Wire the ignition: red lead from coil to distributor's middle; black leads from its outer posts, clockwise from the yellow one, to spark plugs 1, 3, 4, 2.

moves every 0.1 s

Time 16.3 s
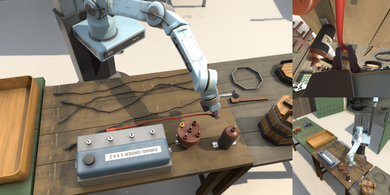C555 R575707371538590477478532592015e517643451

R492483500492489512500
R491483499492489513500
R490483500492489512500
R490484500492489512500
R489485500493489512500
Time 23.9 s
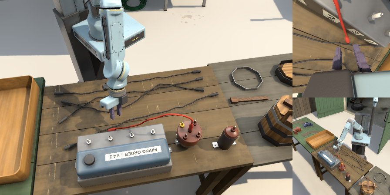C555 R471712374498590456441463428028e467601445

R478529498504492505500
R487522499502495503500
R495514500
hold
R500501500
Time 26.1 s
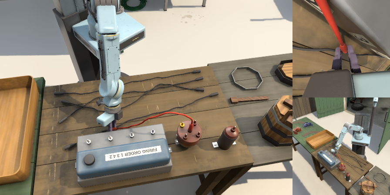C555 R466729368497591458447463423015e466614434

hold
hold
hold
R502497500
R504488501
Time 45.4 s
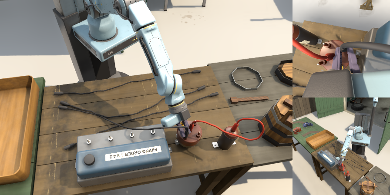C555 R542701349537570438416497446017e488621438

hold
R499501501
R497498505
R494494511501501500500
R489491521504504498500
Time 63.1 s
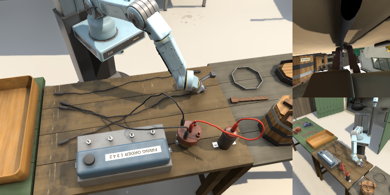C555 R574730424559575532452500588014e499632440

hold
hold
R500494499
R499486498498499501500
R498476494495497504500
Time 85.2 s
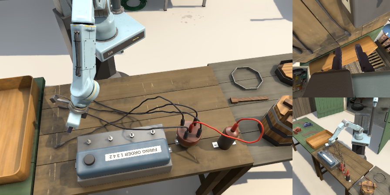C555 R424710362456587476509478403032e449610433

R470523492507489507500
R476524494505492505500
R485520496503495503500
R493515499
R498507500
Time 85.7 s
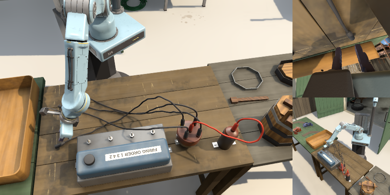C555 R413721359452585478523488403032e445620427

hold
hold
hold
hold
R499501498501499501500
R497503496502498501500
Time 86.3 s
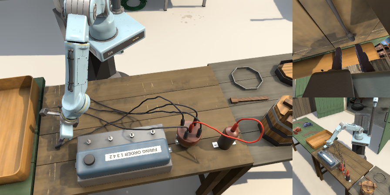C555 R412722358451584478524489404032e445620426

R494505493504496502500
R492507490505495503500
R492510488506495503500
R492512489506495503500
R494512493503496502500
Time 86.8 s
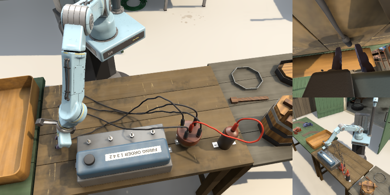C555 R408727353449584482533500406032e441628422

R497512497501498501500
R499509499
R500506500500500500468
R501502499
hold
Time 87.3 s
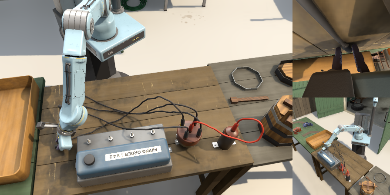C555 R408731352449584482534500406020e441632421

R500500499
R500500499
hold
hold
hold
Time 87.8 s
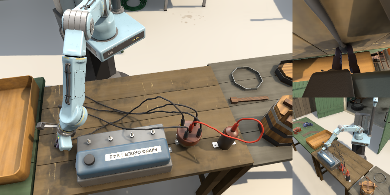C555 R408731352449584482534500406014e441632420

R501493500
R503485500500500499500
R508472500500502495500
R511463500500504491500
R516459498499505487500
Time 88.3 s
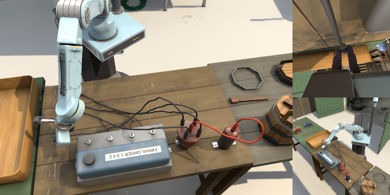C555 R412717352456588483530496405014e438624424

R520460496499506483500
R522462495500507482500
R524464495500507482500
R528466495499507482500
R531469497499507482500
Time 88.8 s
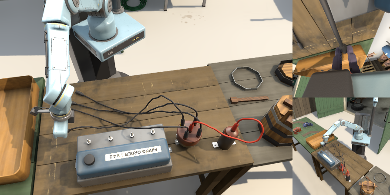C555 R426697350485598485515487402014e430614431

R536474500499507482500
R541481503499507482500e491492507
R543486506499507481500e491492507
R543490508499506481500
R544495509499506482500
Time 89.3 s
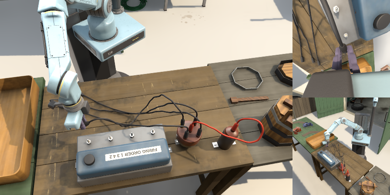C555 R449688352517597483497483401014e426609435

R545498510500507482500
R544499511500507482500
R544500512499507482500
R544501512499507482500
R544502511499507482500
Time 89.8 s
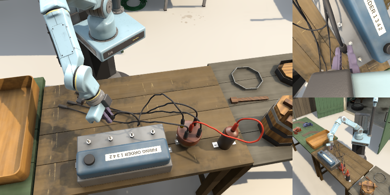C555 R473688359546586478479487403014e423607438

R544502510499506482500
R545502509499506482500
R544501506499507482500
R544502503499507482500
R545503496499506482500
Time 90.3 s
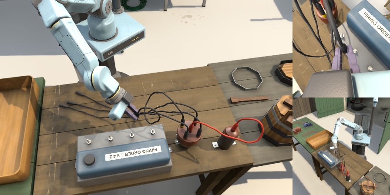C555 R497689362568566470464495407014e418614434

R544507489499506483500
R534516488499505487500
R522523490499503492500
R511522494499501496500
R504516498
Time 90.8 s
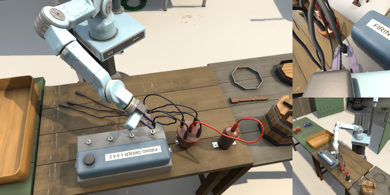C555 R511699357577554465458501409014e417633423

R500507500
hold
hold
R500500500
hold
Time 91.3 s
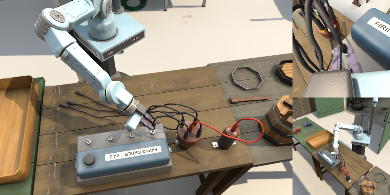C555 R511700357577554464458500409014e416635423

hold
hold
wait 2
R499501499500501499500
R499502498
R499506499500500499500
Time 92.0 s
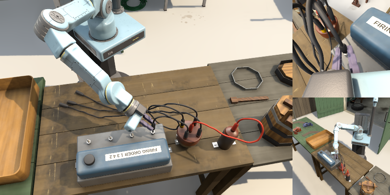C555 R511700357577553464457501410014e416635422

R500508500500500499500
R500510500
R500512500
R500512499
R500512500
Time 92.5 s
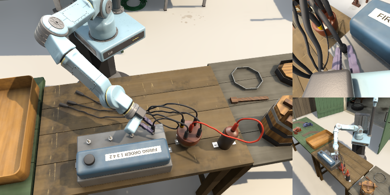C555 R511705357577552464457501410014e415641421

R500512500
R500514500
R500513500
R500512500
hold
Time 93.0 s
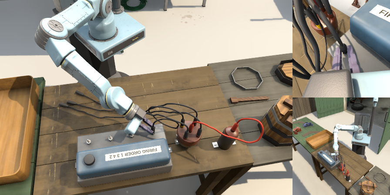C555 R511707357578551463457500410014e414643420

hold
R500510500
R500508500
R500505500501500500500
R500501500
R500499500
R501498500500501500500
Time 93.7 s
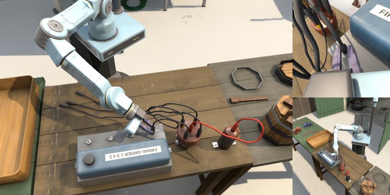C555 R511707357578551463457501410014e414643421

hold
hold
R500499500500500500514
hold
hold
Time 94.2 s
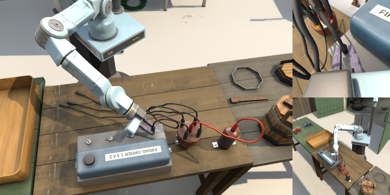C555 R511706357577552463456501410021e414642421

R499501500
R495498503
R489495506501501500500
R477492512502500503500
R467492518503499506500
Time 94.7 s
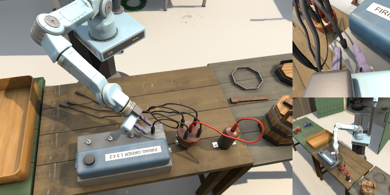C555 R505704360576553463456501410028e410638423

R460494521504499510500
R458499521506499514500
R461502519507499516500
R462504517508499517500
R465505516507499518500
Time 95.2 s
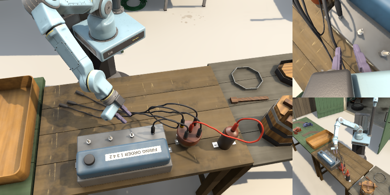C555 R484704370561574471457500410028e412615435

R465505516507499518500
R464505516508498517500
R464505516508499517500
R464505516507499517500
R465504516507498517500
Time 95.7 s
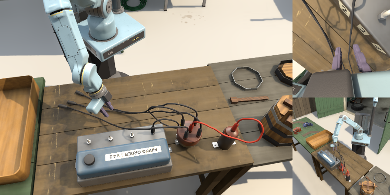C555 R464706379535592483459499409028e424602442

R464505516508499518500e528488507
R464504516508499518500e527491505
R464504516507499517500
R463505516507499517500
R464505516508498518500
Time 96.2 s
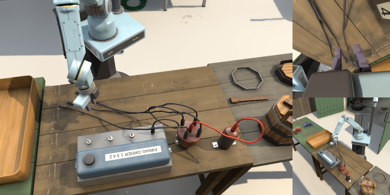C555 R444708388504600497461498408028e436597445

R465504516508498518500
R464505516508499517500
R464506516507499517500
R465507515507498517500
R466508515508499517500
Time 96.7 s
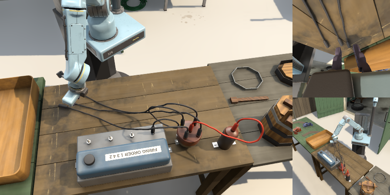C555 R424711397473596510463499407028e444599443

R466510515508499517500
R467512514507498517500
R473515512506498515500
R481518508505499512500
R489517505503500507500
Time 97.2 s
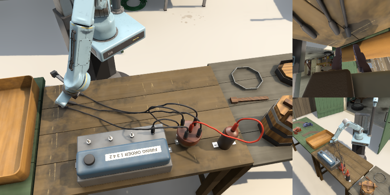C555 R408718403448583520465501406028e453609435

R495513503501500503500
R498507501
hold
hold
hold
hold
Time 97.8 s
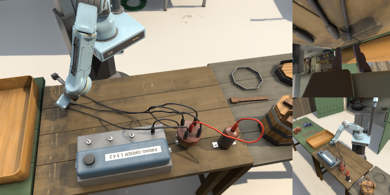C555 R407722404445581521465500406028e455612433

R498502499500498500500
R496505498500497500500
R493509497500495500500
R491513495500493500500
R493515496500495500500
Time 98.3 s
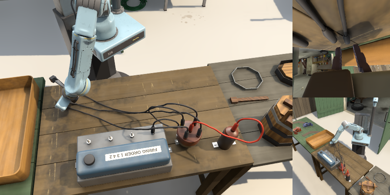C555 R404725403444581517472501404028e454615431

R496515498499497500500
R498511500
R500507500
hold
R500501500
